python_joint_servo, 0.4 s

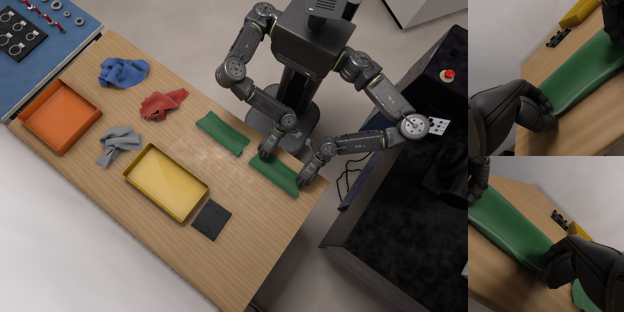R joints 99 -3 -117 102 -129 81 -57, 470 91 844, 13 -1 -99, 99 -9 13, 13, tips 13 27 104, 18 53 106, 3 51 105, -12 55 102, -25 57 92. L joints 101 72 -124 126 31 -48 76, 487 267 843, 13 -1 -99, -99 9 -13, 14, tips 13 -27 104, 17 -54 106, 3 -54 105, -11 -54 103, -24 -55 92. Torso joints 650. Base. Camera 874 176 2095, -24 -16 -96, -55 84 0
right.servo_j([1.729, -0.050, -2.043, 1.789, -2.257, 1.415, -1.003])
right.gripper.move(0.013)
right.move_thumb(0.013, 0.027, 0.104)
right.move_index(0.018, 0.053, 0.106)
right.move_middle(0.003, 0.051, 0.105)
right.move_ring(-0.012, 0.055, 0.102)
right.move_little(-0.025, 0.057, 0.092)
left.servo_j([1.761, 1.252, -2.163, 2.202, 0.542, -0.836, 1.334])
left.gripper.move(0.014)
left.move_thumb(0.013, -0.027, 0.104)
left.move_index(0.017, -0.054, 0.106)
left.move_middle(0.003, -0.054, 0.105)
left.move_ring(-0.011, -0.054, 0.103)
left.move_little(-0.024, -0.055, 0.092)
torso.move(0.650)
base.move(0.000, 0.000, 0.000)

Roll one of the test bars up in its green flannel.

right.servo_j([1.756, -0.060, -2.052, 1.804, -2.235, 1.409, -0.984])
right.gripper.move(0.027)
right.move_thumb(0.013, 0.019, 0.104)
right.move_index(0.018, 0.060, 0.105)
right.move_middle(0.003, 0.060, 0.105)
right.move_ring(-0.011, 0.059, 0.102)
right.move_little(-0.023, 0.061, 0.092)
left.servo_j([1.771, 1.267, -2.162, 2.223, 0.551, -0.848, 1.324])
left.gripper.move(0.027)
left.move_thumb(0.013, -0.019, 0.104)
left.move_index(0.017, -0.059, 0.105)
left.move_middle(0.003, -0.059, 0.105)
left.move_ring(-0.010, -0.059, 0.102)
left.move_little(-0.023, -0.061, 0.092)
